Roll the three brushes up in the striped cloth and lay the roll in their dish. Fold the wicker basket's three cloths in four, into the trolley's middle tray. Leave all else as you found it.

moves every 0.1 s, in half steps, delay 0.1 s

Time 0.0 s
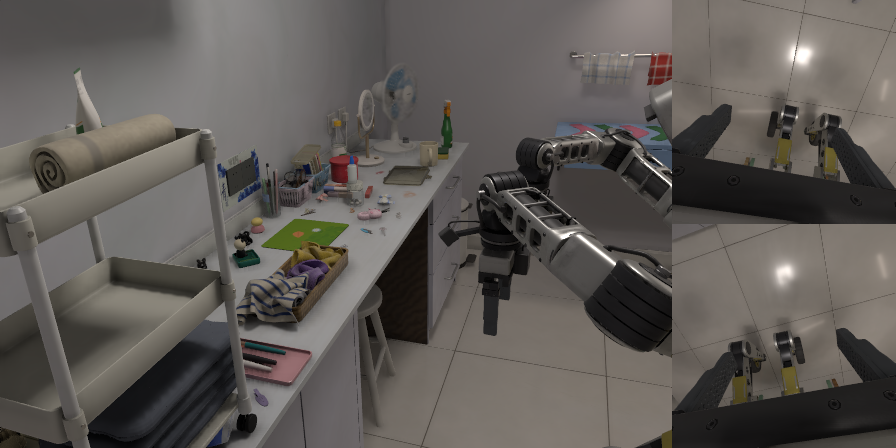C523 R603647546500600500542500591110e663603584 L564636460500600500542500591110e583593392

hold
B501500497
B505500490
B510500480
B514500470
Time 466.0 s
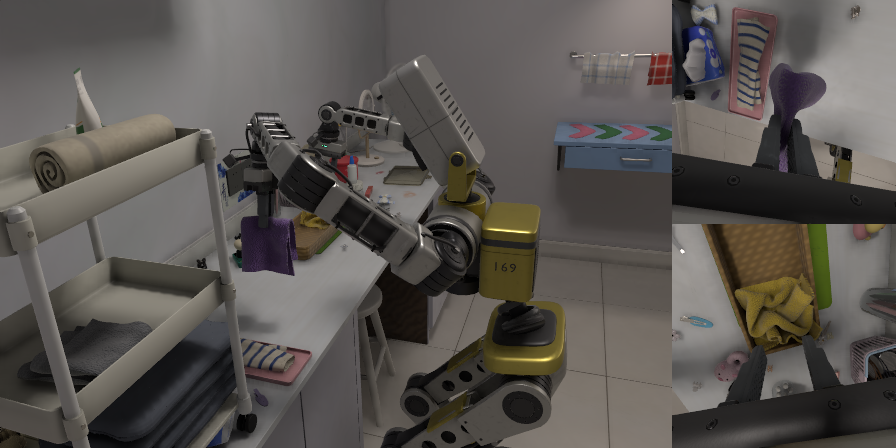C523 R486648700486599506408485537040e558608667 L456625546491597478538524589009e486584492

L477456464486498506500e521476509
L477456464486500506500e514486508
L475456465485500507500e513486510
L474458464483498509500e519480515
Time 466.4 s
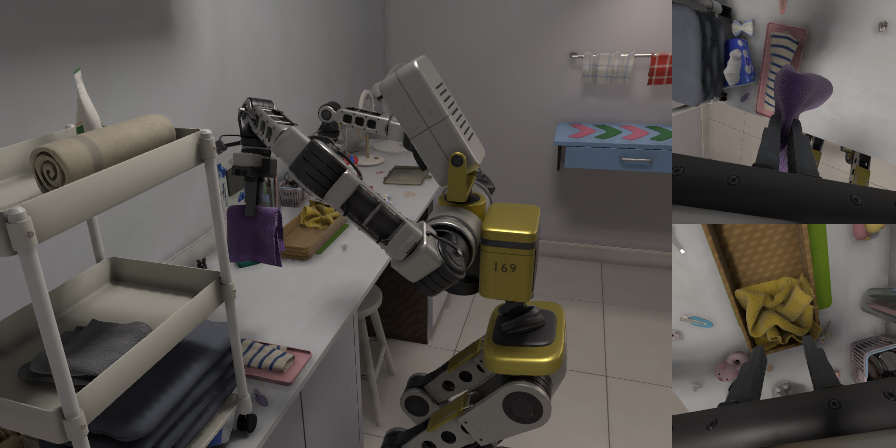C523 R485648700486599506408485537040e557608667 L451615538487594468536535587009e491578494

L474458461483498506500e522480515
L474460461483498506500e517484514
L472462460483500509500e517484514
L471464458483500509500e519486512
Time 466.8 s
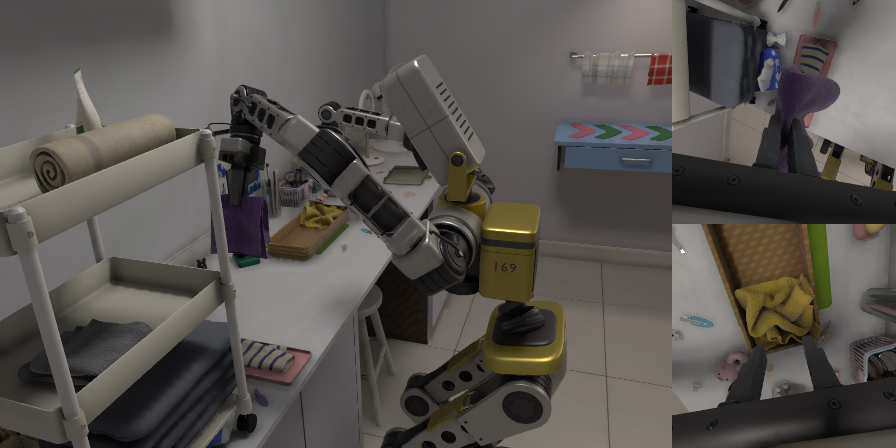C523 R485648700486599506408485537040e558608667 L445606530483589457533546582009e495574496

L469466457482500507500e513490512
L469468457482500507500e507492510
L469468454482500507500e504496507
L469468454482500507500e503500506
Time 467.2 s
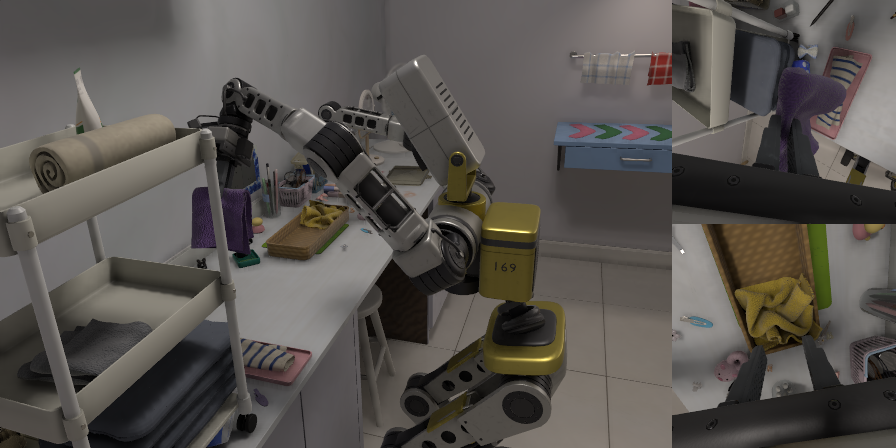C523 R485648700486599506408485537040e558608667 L438598520479581446530558576009e498572499

L468468455482500507500e500500506
L469468457482500507500e499500504
L469470457482500507500e494506500
L469470454482500507500
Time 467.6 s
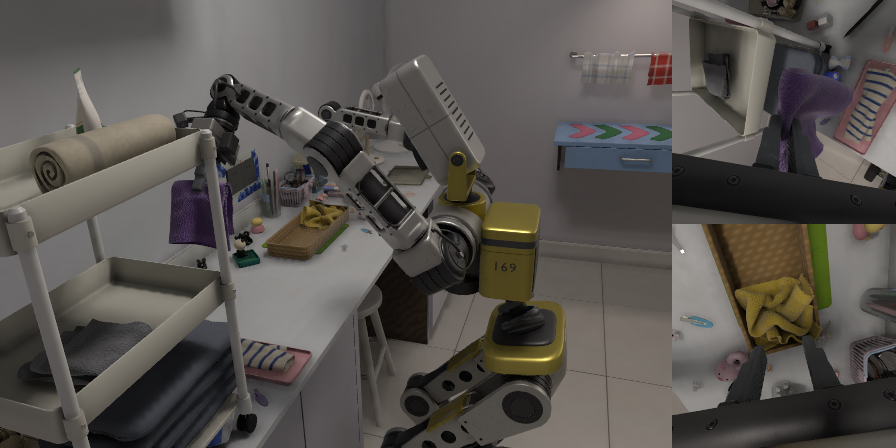C523 R486648700486599506408485537040e558608667 L432591510475572436527569567009e498572500

L469470454482500507500
L469470454480500509500e488510492
L471474453480502509500
L472482448482500507500e488510478
